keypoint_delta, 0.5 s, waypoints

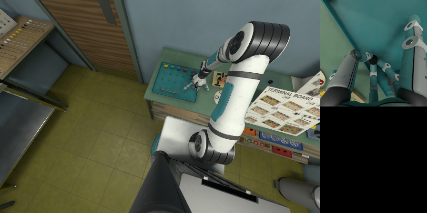R 306 799 490, 0 100 0, 5 0 100, 18, tips 0 -18 146, 103 -33 138, 10 13 147, -10 13 147, -105 -34 136. Base. Camera 818, 0 93 36, 100 0 0

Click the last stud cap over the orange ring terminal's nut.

R500489500502500515501499486t500506497i493502505m497496498r504494497l506502505 B500500500
